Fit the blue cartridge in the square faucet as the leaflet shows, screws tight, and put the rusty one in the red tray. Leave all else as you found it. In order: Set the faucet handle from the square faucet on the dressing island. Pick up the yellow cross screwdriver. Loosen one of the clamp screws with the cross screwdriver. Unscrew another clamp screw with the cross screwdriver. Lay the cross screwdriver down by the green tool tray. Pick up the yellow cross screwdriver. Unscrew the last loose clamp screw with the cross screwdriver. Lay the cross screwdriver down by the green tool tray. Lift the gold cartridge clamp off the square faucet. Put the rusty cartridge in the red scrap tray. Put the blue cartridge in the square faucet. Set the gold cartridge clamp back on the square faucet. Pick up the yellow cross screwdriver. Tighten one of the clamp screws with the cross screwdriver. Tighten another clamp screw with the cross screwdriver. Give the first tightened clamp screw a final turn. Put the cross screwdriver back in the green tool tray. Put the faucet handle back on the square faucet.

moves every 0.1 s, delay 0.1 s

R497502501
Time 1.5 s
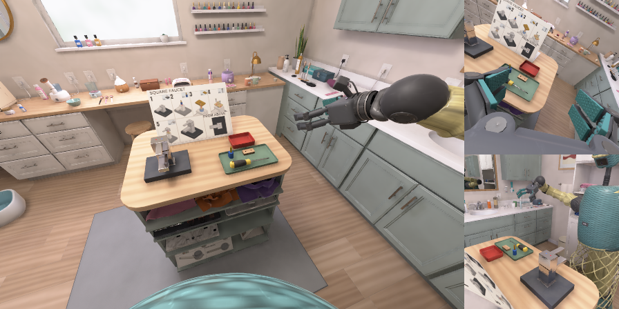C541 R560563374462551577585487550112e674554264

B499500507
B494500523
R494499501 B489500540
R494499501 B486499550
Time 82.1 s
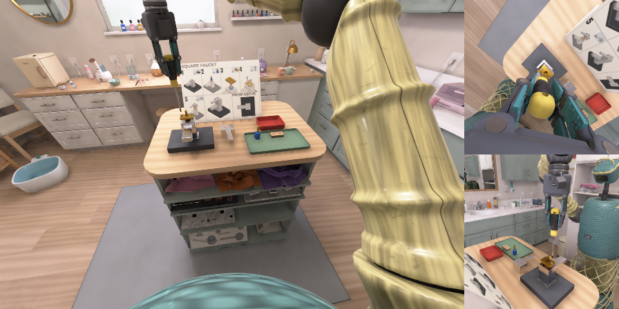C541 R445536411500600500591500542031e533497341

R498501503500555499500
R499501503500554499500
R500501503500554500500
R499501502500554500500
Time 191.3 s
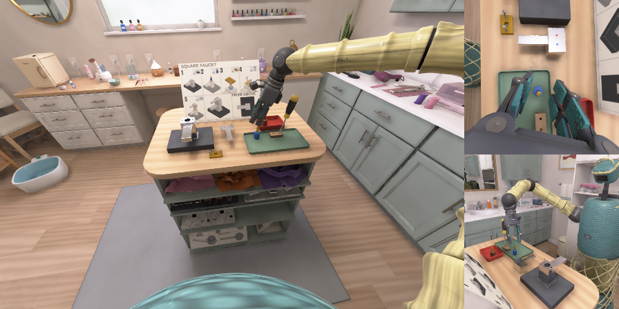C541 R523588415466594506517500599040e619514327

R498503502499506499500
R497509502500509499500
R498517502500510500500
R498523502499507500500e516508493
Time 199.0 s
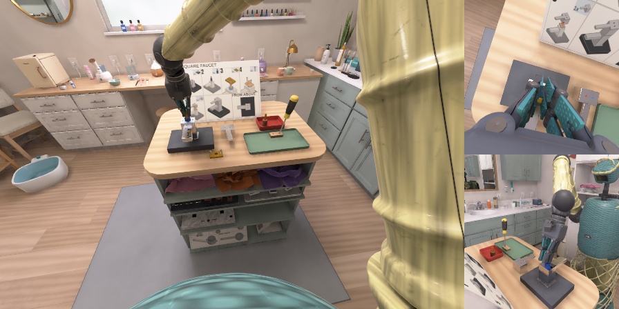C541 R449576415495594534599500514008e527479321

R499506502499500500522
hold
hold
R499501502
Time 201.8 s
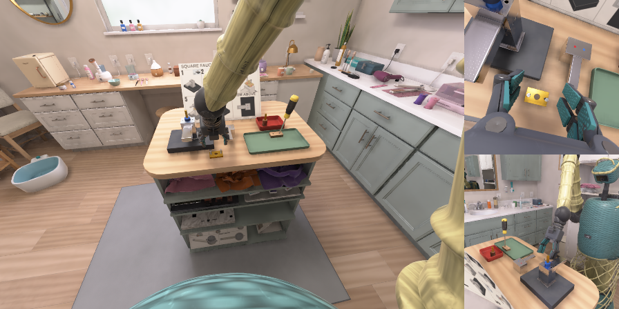C541 R479596390493587550599500514074e530463296

hold
hold
hold
hold
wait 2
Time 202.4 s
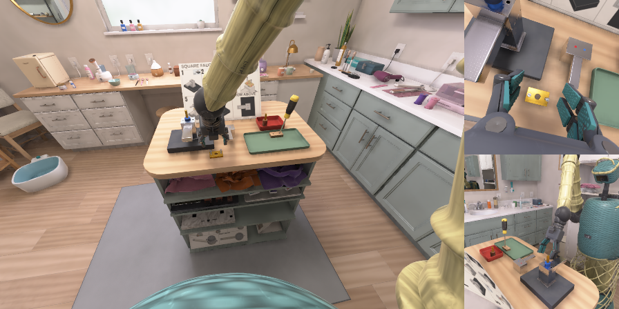C541 R478596390493587550599500514074e530463296

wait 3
R500507502
R500513503
R499519503
R499523502
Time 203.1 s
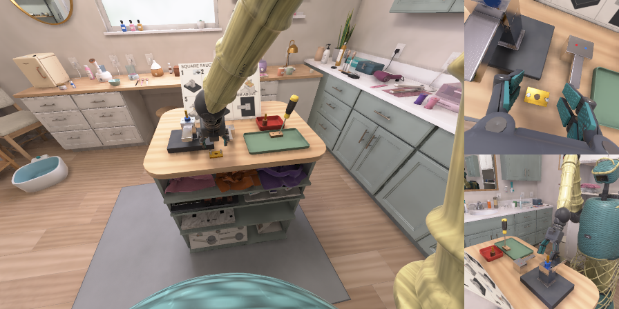C541 R479599390493587550599500514074e526464297

R500522501
R499518501
R499512502
R499507502
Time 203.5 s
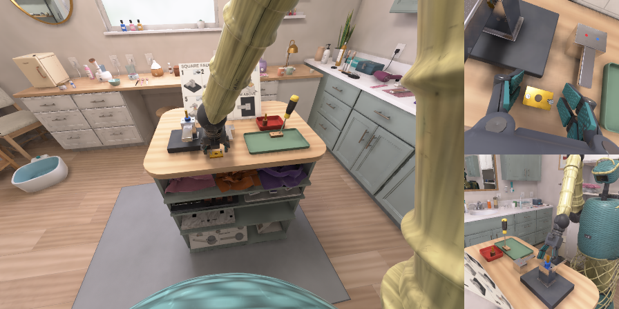C541 R479608390493587549599500514074e517466298

R499503502
hold
R499501502500500499460
R499501502500500499460
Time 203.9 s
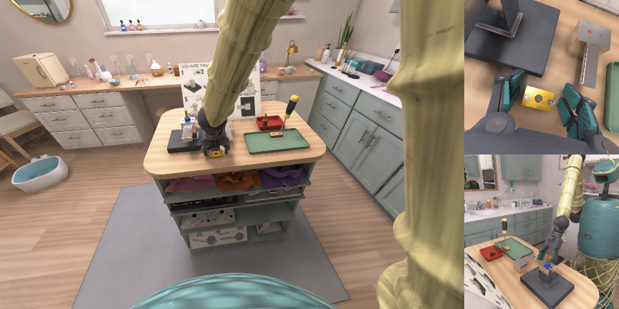C541 R479608390493587550599500514073e516466298

R499501502500500500460
R499503503500501500460
R499503503500500500490
R499502503500500500490
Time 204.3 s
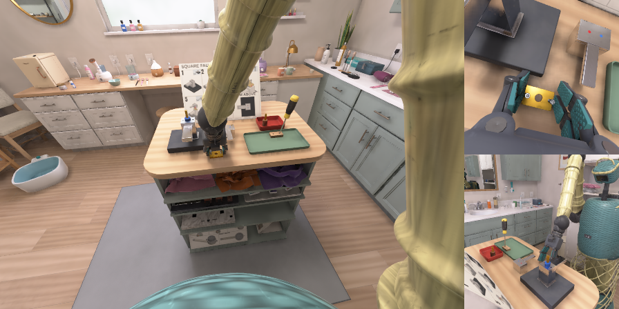C541 R479608390493587550599500515055e516466298

R499502503500501500490
hold
hold
hold
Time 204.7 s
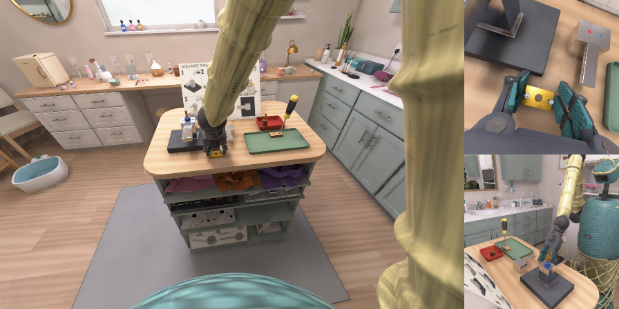C541 R479608390493586550599500515055e517466298

hold
hold
R499498503
R499493503
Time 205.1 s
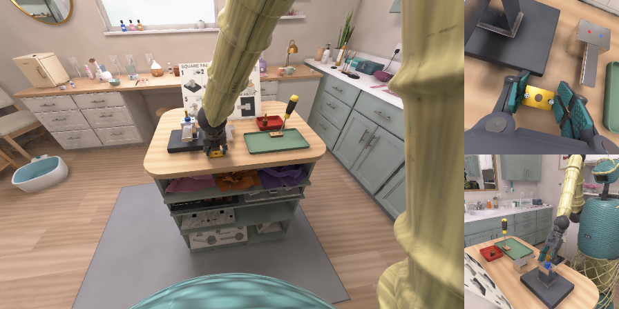C541 R479608390493587550599500514055e517466298

R499482503500500500500
R499473502e553487495
R499462502e562487492
R499456502e566488490
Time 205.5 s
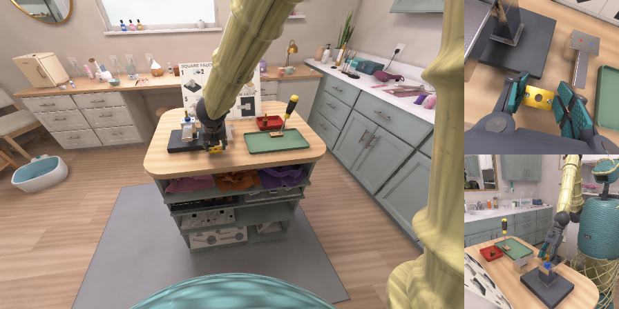C541 R479599390493587550599500514055e530463296

R497451502e568490489
R496450504e562493488
R491453508
R485457513
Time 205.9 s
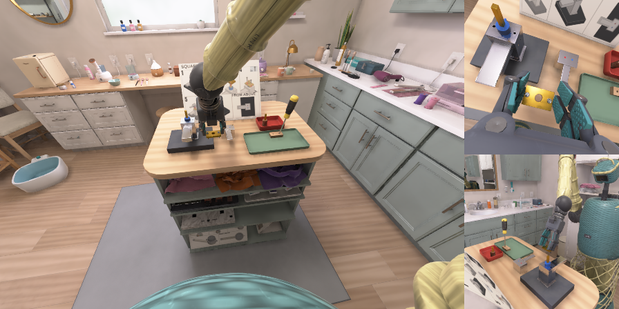C541 R478577391493587550599500514055e546460294

R476467520
R468477526
R462489531
R459497533e492511521
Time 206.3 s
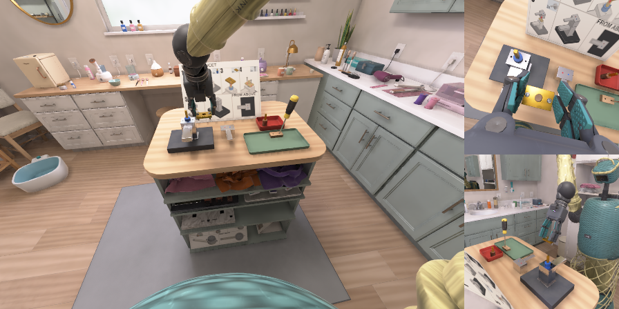C541 R467564399493587549599500514055e543464301

R461503534
R465506532
R475508525
R484507518
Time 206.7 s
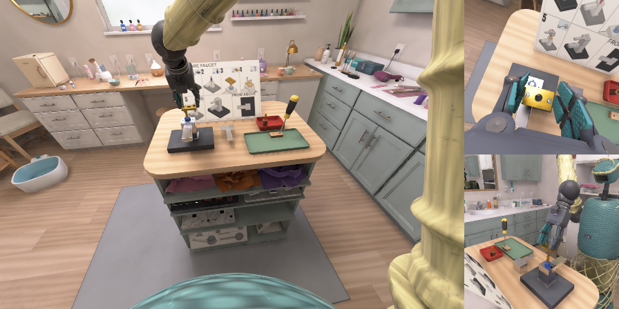C541 R452564412493587549599500514055e531471312

R492504509
R496502503
hold
hold
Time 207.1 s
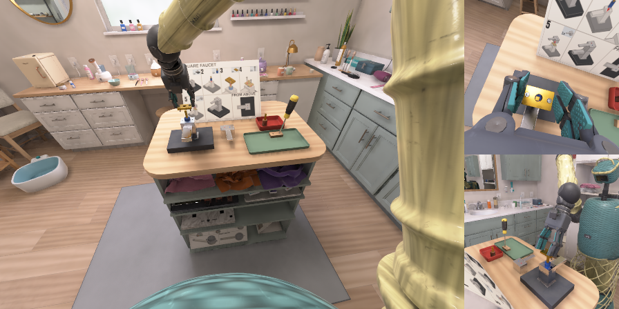C541 R449566415493587549599500514055e529472313

hold
R500502502
hold
hold
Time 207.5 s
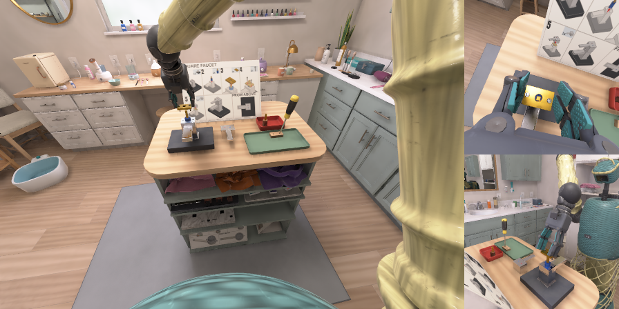C541 R449566415493587549599500514055e529472313

hold
hold
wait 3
R499503501
R499506501
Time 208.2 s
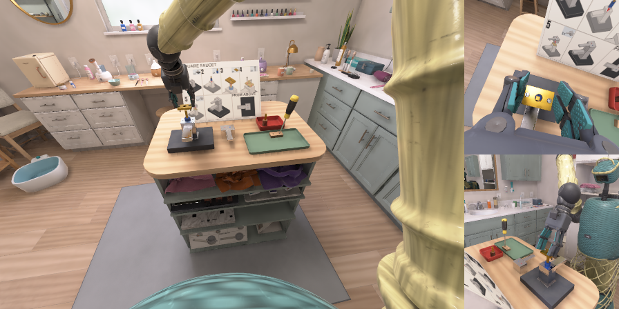C541 R449566415493587549599500514055e529472313

R500511501
R500515501
R499518501
R499518502
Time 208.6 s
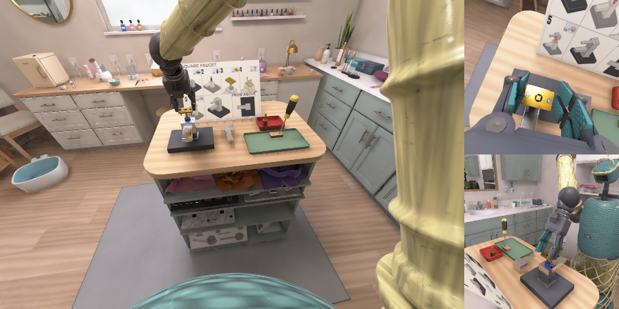C541 R449571414493587549599500514055e528473314

R499515502e516496497
R499511501
R499507501
R499506501
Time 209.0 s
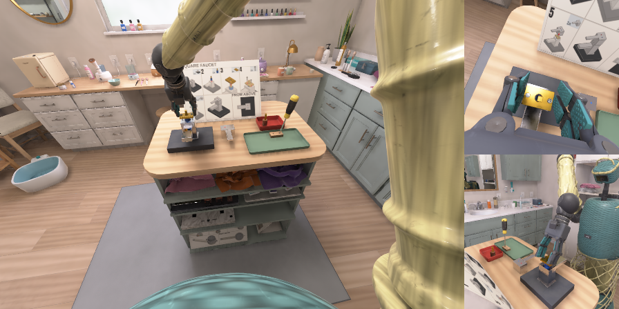C541 R449576414493587550599500514055e526474314

hold
hold
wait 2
R499502502500500500517
hold
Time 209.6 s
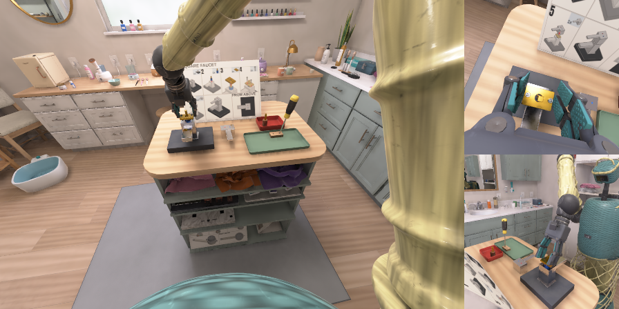C541 R449576414493587550599500514055e525474314

hold
hold
hold
hold
R500494502
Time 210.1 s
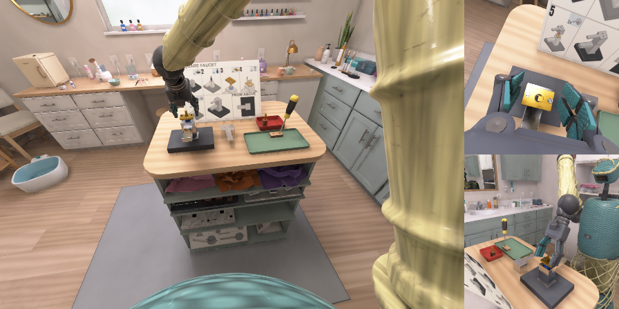C541 R449576414493587550599500514072e525474314

R502485502
R511477502499498499500
R521474502498495499488
R534477502497492498500
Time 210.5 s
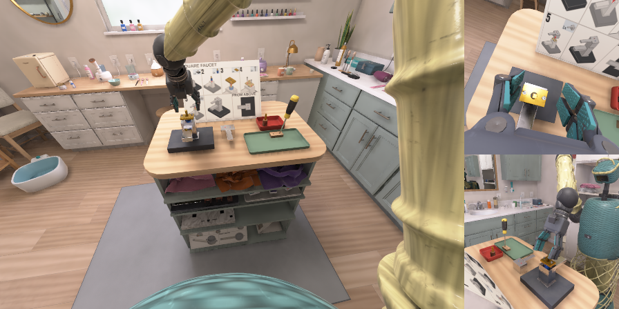C541 R454567414492587548598499518069e535472314

R545484502496490498500e580497499
R550488502495489498500e585502499
R551490502495489497500e585508498
R551491501495489497500e584512497
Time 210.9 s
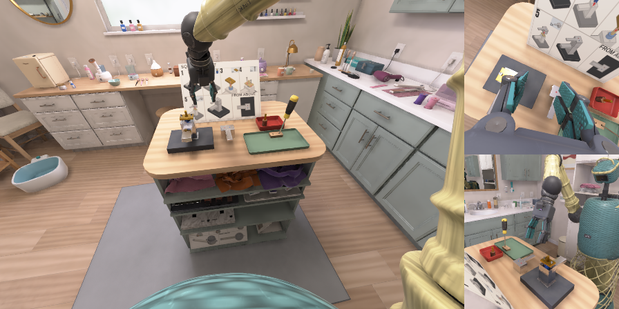C541 R472561414488590542595498531060e553472314

R550491501495489497500e582515495
R551491501495488497500e579518494
R552492501495488497500
R553494502495489497500
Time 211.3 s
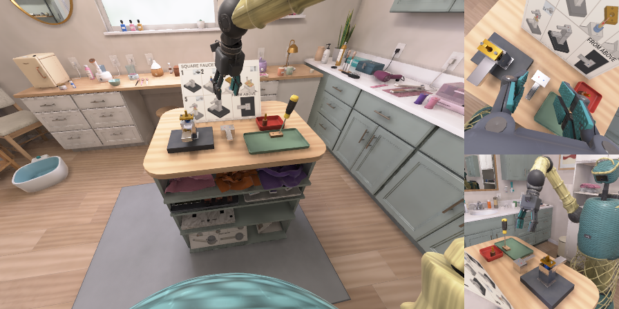C541 R497556414484593533587497549060e583478314

R553496502495490497500
R553497502496490497500
R552498502496489497500
R553500501495489497500e557526486
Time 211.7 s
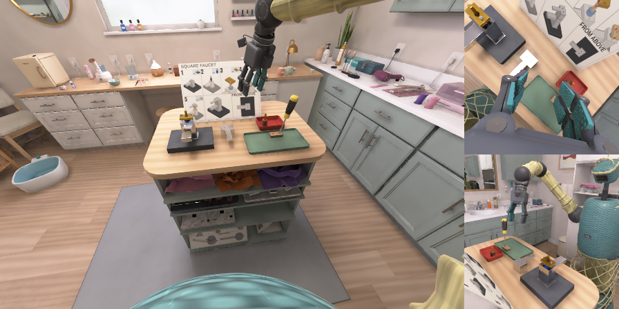C541 R521554414483595525578497563060e603486312

R552502502495490497500
R552503502496491497500
R552505501496491497500
R550506501496491497500
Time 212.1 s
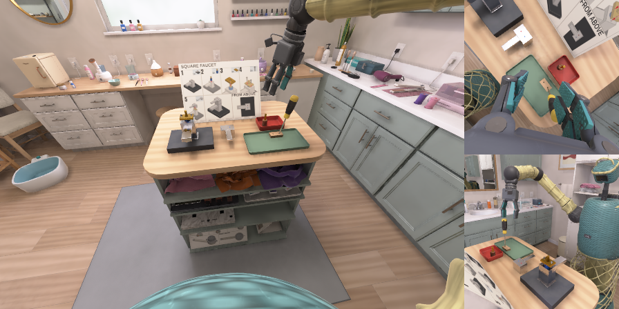C541 R541554414483597518569498572060e614492309

R546507502496492497500
R535506502497494498500
R522505502498496498500
R510503502
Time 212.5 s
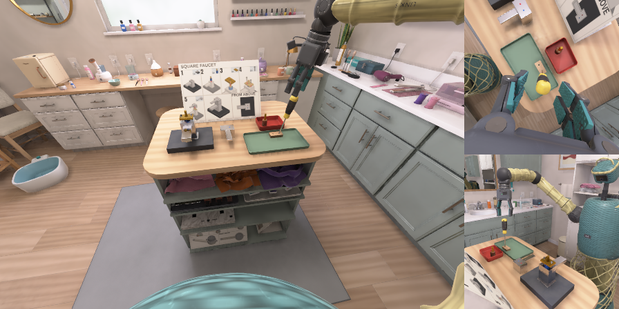C541 R559556414484598512560500580060e624499306

hold
hold
hold
hold
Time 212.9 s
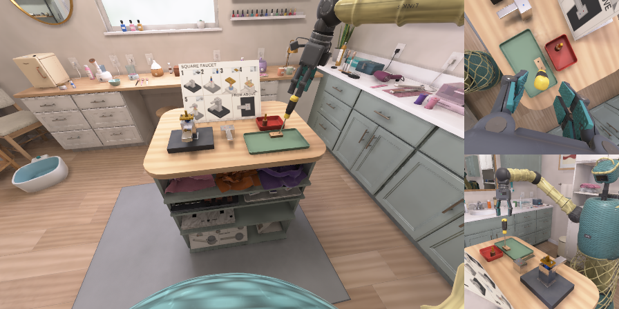C541 R561556414485598511560500580060e626500306

R500502502
hold
R499501502
hold
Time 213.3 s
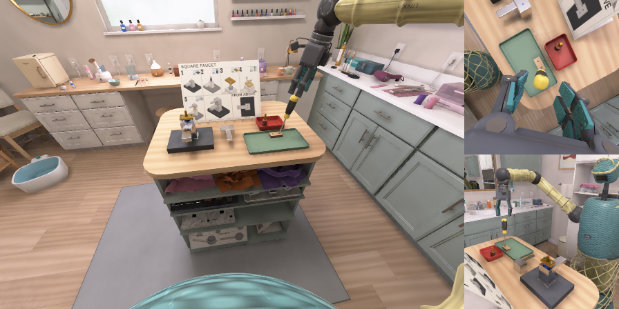C541 R561557414485598511560500580060e626500306

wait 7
R498501501
hold
hold
hold
hold
hold
R499501501
hold
hold
hold
hold
hold
hold
R497507503
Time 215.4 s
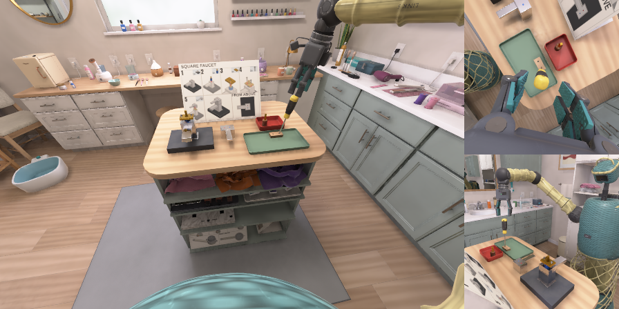C541 R561556414485598511560500580060e626500306

R496515503499501500500
R495524504
R494530505499501500500
R494531505
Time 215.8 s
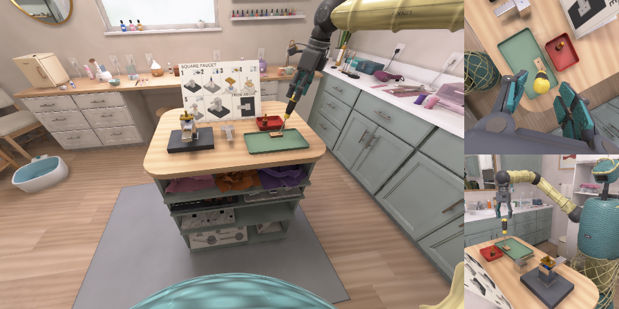C541 R560563415485598511561500579060e626502309

R494529504
R496521503
R497514502
R497507502
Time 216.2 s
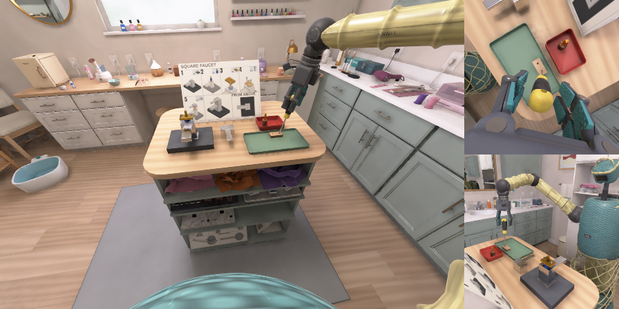C541 R558574416485598510561501579060e625504311

hold
hold
R499501501500500500460
R499502501500500500460
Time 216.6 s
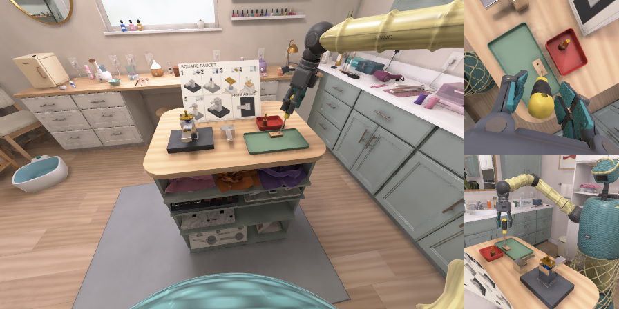C541 R558575416485598510561501579060e626504312

R499502501500500500460
R499501501499500500460
R499501502499500500490
R499501502500500499490
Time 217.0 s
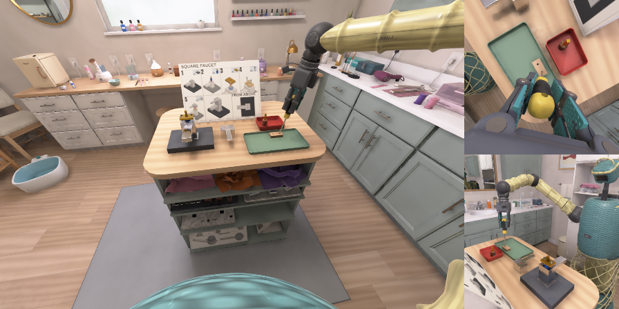C541 R558575416485598510561501579031e626505312

R499501501500500499490
R499501501500500500500
hold
hold
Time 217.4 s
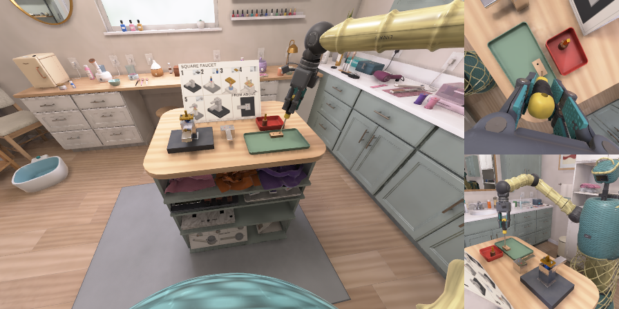C541 R558575416485598510561501579031e626505312

hold
hold
hold
R492499506496500494500e495499504
R486497510493500490500e478492514
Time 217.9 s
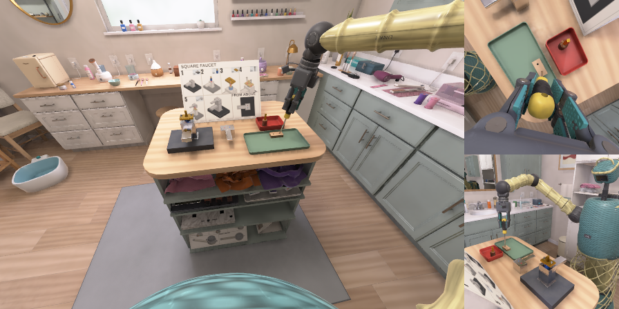C541 R557574417488599508561501579031e622503314

R486493509494500491500
R494489504
R500486501
R499485502500499501500
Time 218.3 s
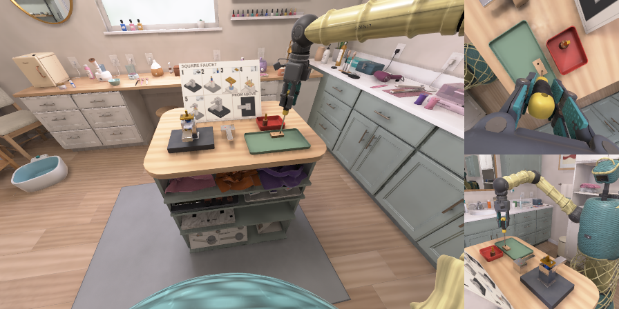C541 R555570419496600503561500579031e614499318

R490478503500496500500
R481469500500492499500
R473464498500488499500
R466465499500484499500
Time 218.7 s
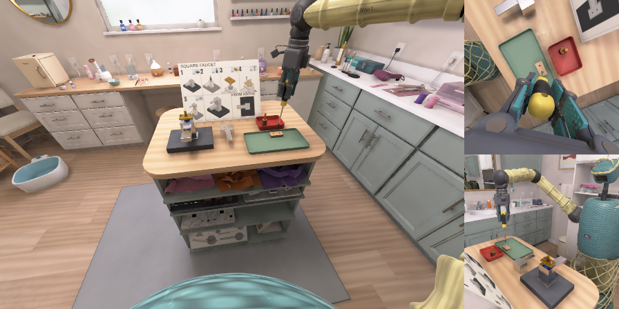C541 R548557418495600503552500586031e609495317

R462471501500483499500
R459475501500483499500
R456479500500484499500
R452484500500485499500
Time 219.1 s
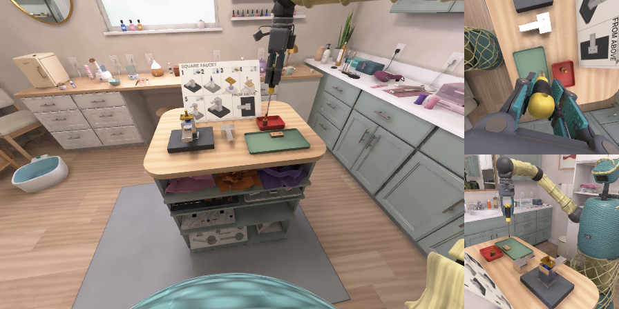C541 R533546417497600502531499595031e601492321

R449489500499485500500
R447492501499486500500e487500508
R447493501500486499500
R448493500500486499500
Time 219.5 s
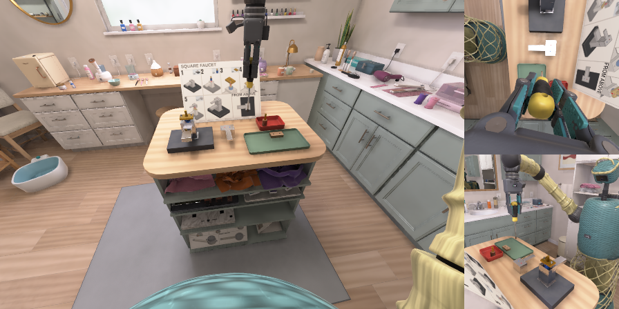C541 R509540417498600500507500600031e582490328

R448493499500487500500
R448493500500487500500
R449494501500487500500
R448494501500487499500
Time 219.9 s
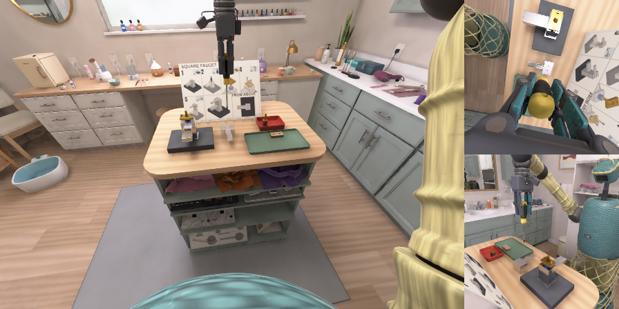C541 R487537416498600500487500599031e566491334

R448495500500487499500
R448497499500486500500e484502504
R450500498501487500500
R454503498501489500500
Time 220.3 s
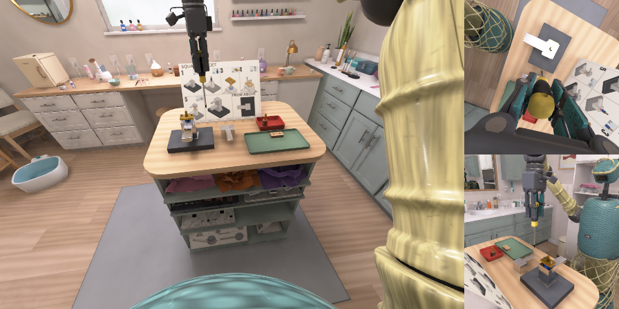C541 R465534414500600500468500595031e548492338

R464505498500491500500
R477505500500491500500
R490503502500477500500
R497502502500460500500
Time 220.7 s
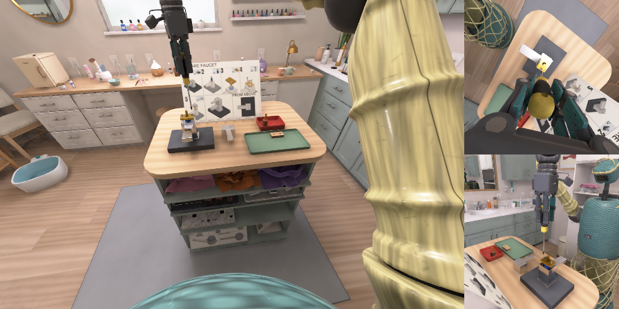C541 R455535413500600500447500585031e541496340

R500502502500452500500e534509508
R499502502500450500500
R497501501499449500500
R497501501499450500500
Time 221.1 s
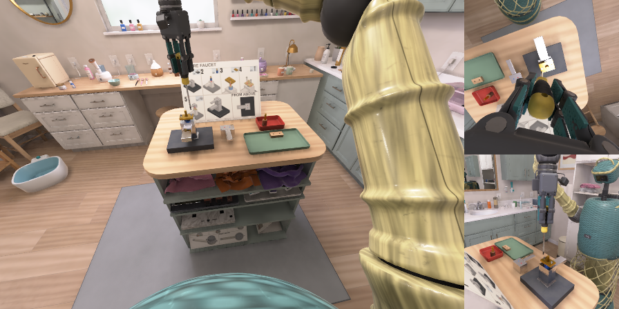C541 R454535413500600500404500527031e542501345

R498502502500450500500e532510507
R500501502500453500500
R500501502500471500500
hold
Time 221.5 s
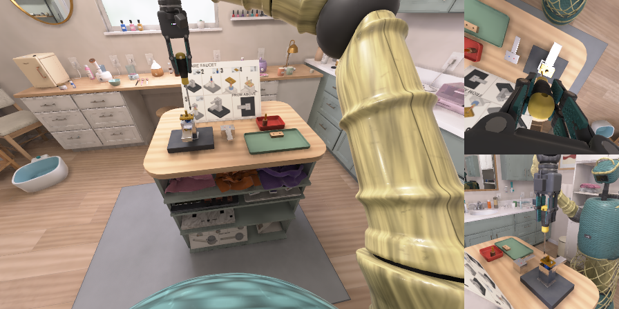C541 R455535413500600500406500466031e544506348

hold
hold
hold
hold
hold
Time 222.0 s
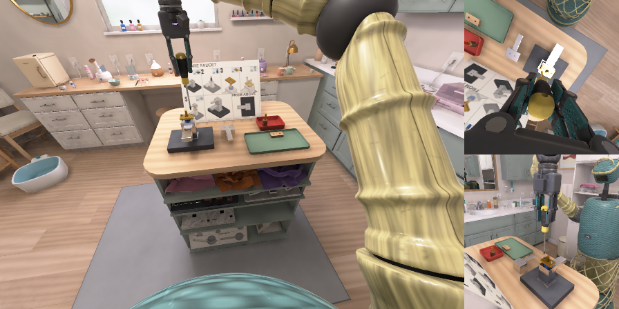C541 R455536413500600500406500465031e544506348

hold
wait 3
R498506500
R499510499
R500511500500499500500
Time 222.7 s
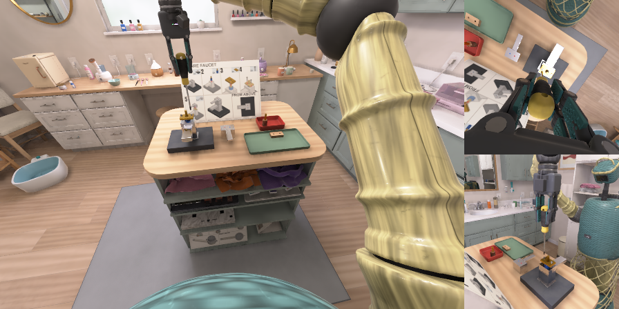C541 R455536413500600500406500465031e545506348

R499510502
R498509502
R498507502499503500500
R499505502499516500500
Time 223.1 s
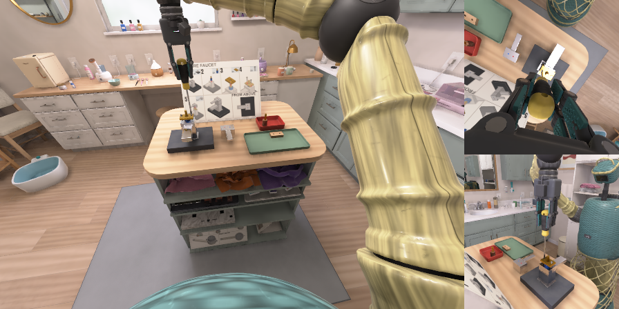C541 R455540412500600501406500465031e546507349

R498504502499530500500
R498504502499543499500e523485489
R497504502499552499500e521482486
R497504502499556499500e521482486
